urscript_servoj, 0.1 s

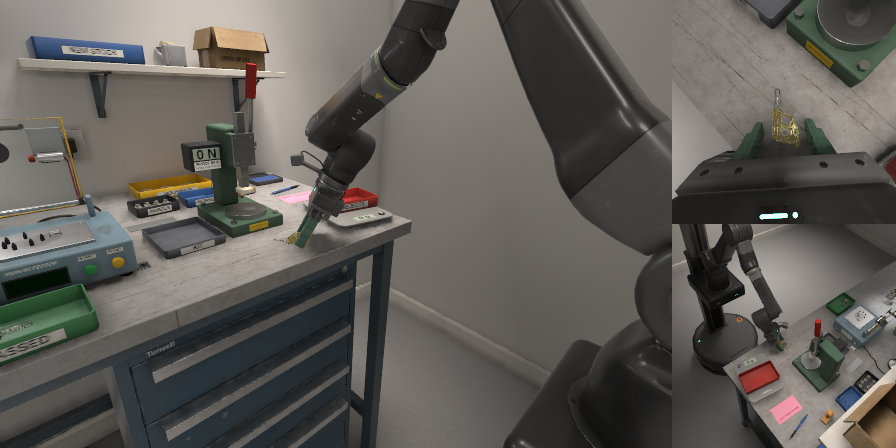R joints 2 50 74 33 42 -73, 675 8 18, 31 36 -88, 76 -65 0, 57. Torso joints 491. Camera 105 428 324, 69 -63 -37, -67 -74 2
servoj([0.0322, 0.8676, 1.2960, 0.5762, 0.7402, -1.2788])
rq_move(122)
set_torso([0.491])

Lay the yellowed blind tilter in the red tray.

rq_move(187)
